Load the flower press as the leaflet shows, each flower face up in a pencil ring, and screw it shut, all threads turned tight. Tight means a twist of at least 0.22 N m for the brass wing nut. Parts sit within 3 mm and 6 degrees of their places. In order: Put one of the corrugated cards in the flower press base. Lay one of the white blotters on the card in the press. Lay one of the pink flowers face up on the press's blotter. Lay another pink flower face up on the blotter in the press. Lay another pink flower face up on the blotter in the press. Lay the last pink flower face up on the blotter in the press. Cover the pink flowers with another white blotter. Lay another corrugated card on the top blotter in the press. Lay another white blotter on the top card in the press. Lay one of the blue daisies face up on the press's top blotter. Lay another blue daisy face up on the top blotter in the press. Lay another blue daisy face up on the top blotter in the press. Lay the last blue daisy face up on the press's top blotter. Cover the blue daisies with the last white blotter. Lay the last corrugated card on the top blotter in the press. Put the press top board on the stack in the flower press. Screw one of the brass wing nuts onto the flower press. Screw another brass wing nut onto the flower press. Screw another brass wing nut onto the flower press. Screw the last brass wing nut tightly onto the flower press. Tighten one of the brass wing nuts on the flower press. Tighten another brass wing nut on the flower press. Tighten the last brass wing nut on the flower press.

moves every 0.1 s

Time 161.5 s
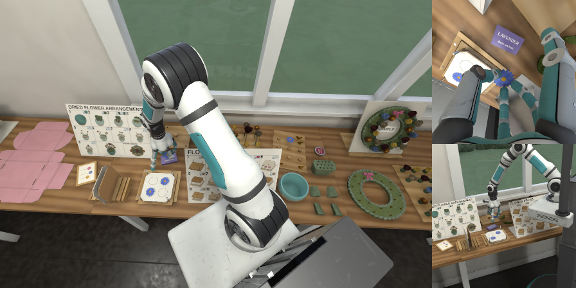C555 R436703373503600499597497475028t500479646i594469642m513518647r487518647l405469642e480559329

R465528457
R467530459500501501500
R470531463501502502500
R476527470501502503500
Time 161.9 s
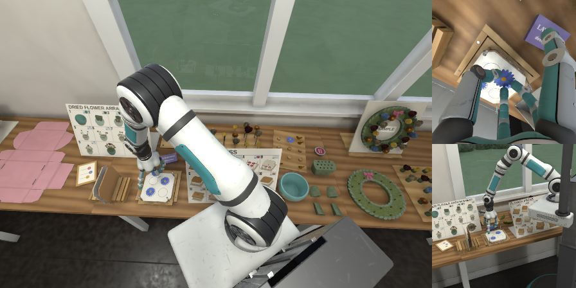C555 R422716356502600500596498474028t500479646i594469642m513518647r487518647l405469642e467567324

R482521478501502503500
R491511489
R498503497t500504498r502497498
Ri502499499m498497498l498500499
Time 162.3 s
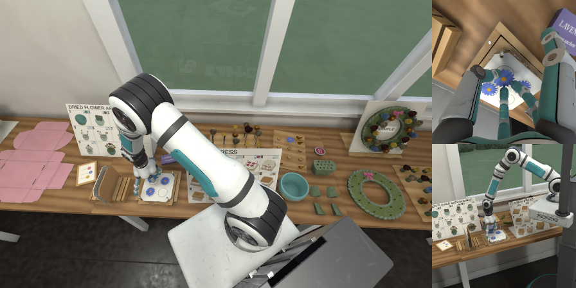C555 R418721352501600501596500472028t500478647i594469642m513518647r487518646l405469642e462571322

Ri504499498l498499498
Rr502497499l497499498
Ri503499498
hold
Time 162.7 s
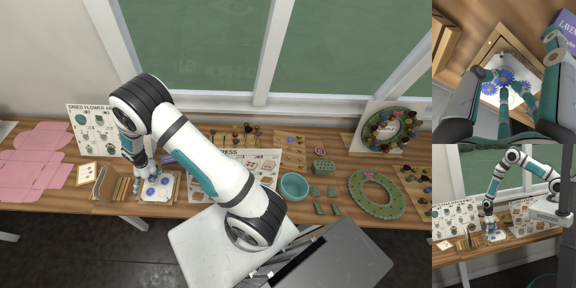C555 R418721352500600501596500472028t500478646i598468640m513518647r487518647l401468640e462571323

hold
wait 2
R503499500
hold
hold
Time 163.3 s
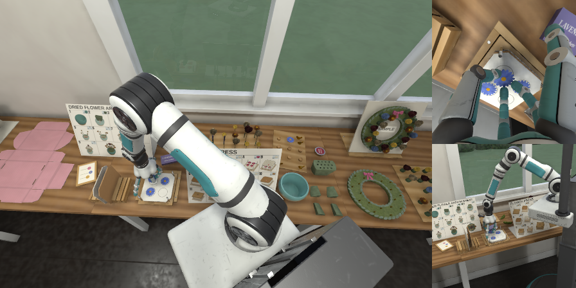C555 R419721352500600501596500472028t500478646i598468640m513518647r487518647l401468640e462571323

R501499500
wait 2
R501503499
R501508499499500501500
R501510499
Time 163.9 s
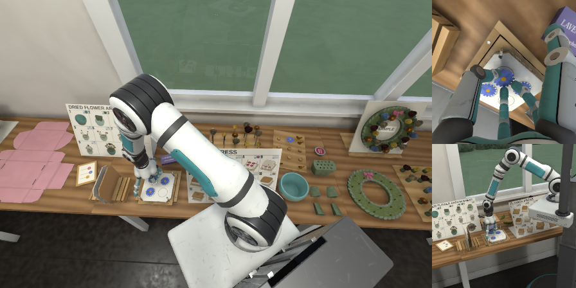C555 R418723352500600500596500472028t500478646i598468640m513518647r487518647l401468640e462572323

R501508500
R501504500
hold
hold
R502500500i501500500l499500499
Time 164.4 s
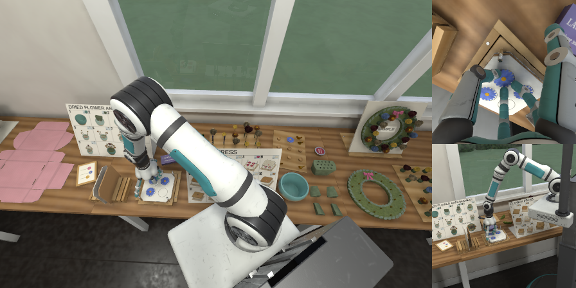C555 R418725352500600500596500472028t500478646i598468640m513518647r487518647l401468640e461574324

Rt500501499i505499497m499498499r500499499l496499497
Rt500497500i509497494m502502500r498502500l490497493
R501499499t500494500i512496491m503504500r497504500l488496491
Ri510497492l490497492
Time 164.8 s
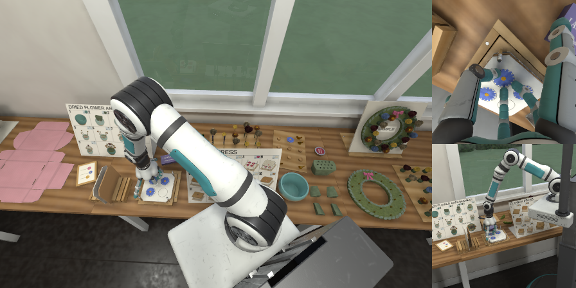C555 R419726352500600500596500472033t500476646i607465634m514520646r486520646l392465634e461574324

R501496500t500498500m501501500r499501500
R501484501t500498500m502502500r498502500
R502470503500501501500t500498500
R504455510499502502500r499502500
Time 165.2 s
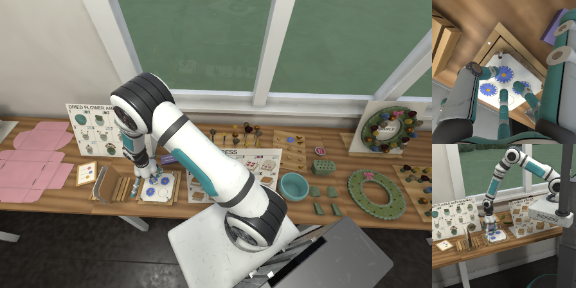C555 R419719353499600500596501472040t500472646i613464630m517522647r483522646l387464630e464569323

R508444517498502503500
R516442525498500503500
R523445530498497503500
R529450534500494503500
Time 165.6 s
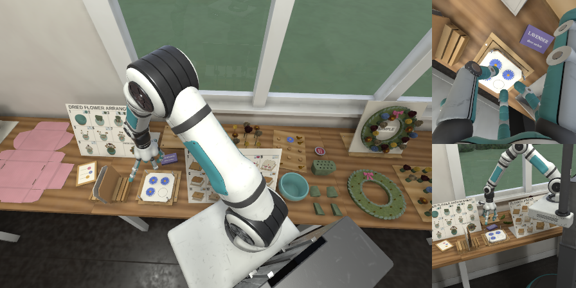C555 R424696363494600497596505472042t500471646i613464630m517523647r483523647l387464629e478555321

R535455536501492503500
R540459535502491503500
R543462534503491503500
R546464533504491502500
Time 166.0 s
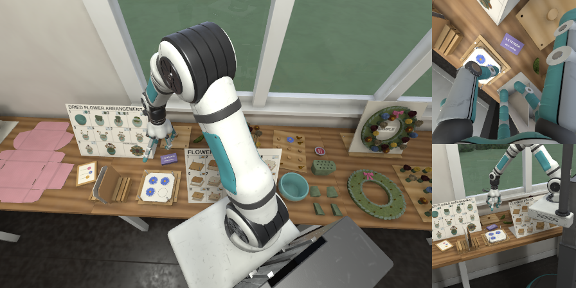C555 R438679376490599499598510483042t500471646i613464630m517523647r483523647l387464629e493546319

R549466531504491501500
R552469528504491501500
R555471526504491501500
R558473523504492501500
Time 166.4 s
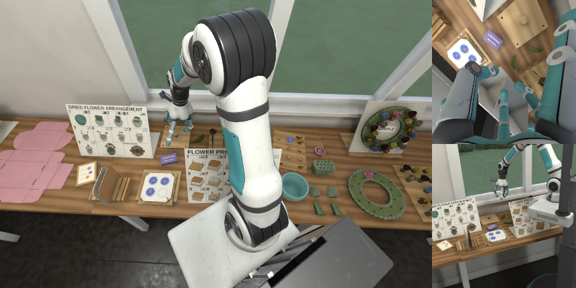C555 R462664391486599504599514499042t500471646i613464629m517523647r483523647l387464629e506540316

R559475520505492500500
R561478516504492500500
R563482514504493500500
R565487512503493499500
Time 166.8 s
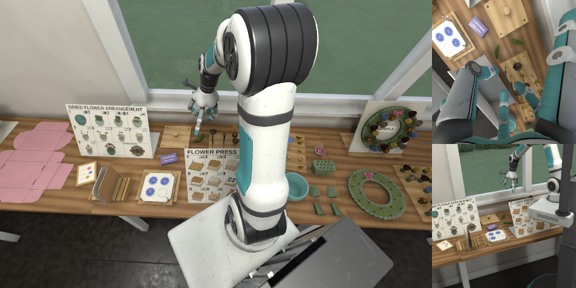C555 R488654399484598508598515512042t500471646i613464629m517523647r483523647l387464629e516537311

R566491510502493498500
R566495509502494499500
R566500507501494499500
R566506506501494498500
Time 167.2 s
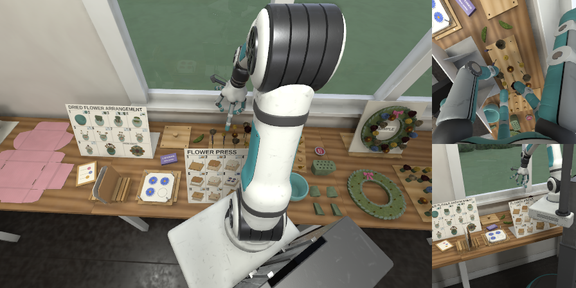C555 R516652403484598509597514522042t500471646i613464629m517523647r483523647l387464629e524537311

R566510506500495498500
R565515505499495499500
R564520505499495499500
R562525505499495498500
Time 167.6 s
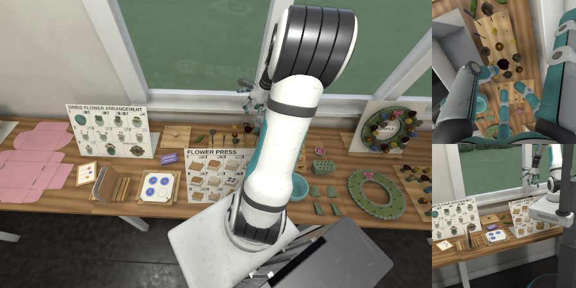C555 R541657405484598507595514529042t500471646i613464629m517523647r483523647l387464629e533540319

R560528504499495498500
R557532504498495498500
R555536504498496498500
R553540505499496498500
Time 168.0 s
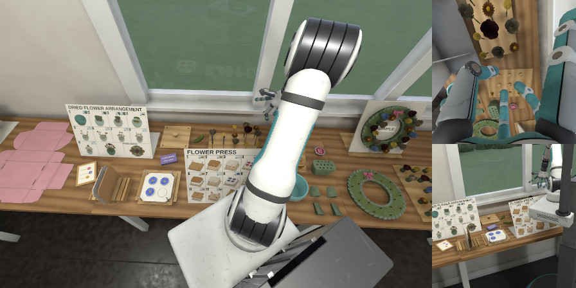C555 R567670407485599504593513536042t500471646i613464629m517523647r483523647l387464629e545550330

R551542506499495497500
R547545506499495497500
R544548507499495496500
R540551509499495496500
